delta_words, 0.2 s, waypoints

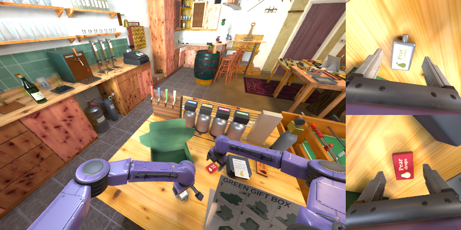R 264 707 381, 0 100 0, 58 0 -82, 80. L 55 704 230, 0 100 0, -85 0 -52, 85. Base. Camera 766, 0 63 78, 100 0 0

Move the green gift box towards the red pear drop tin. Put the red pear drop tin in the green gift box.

R right 1 down 40 cw 5 close 4 L left 9 down 45 away 17 ccw 3 tipleft 1 close 4 B500500500
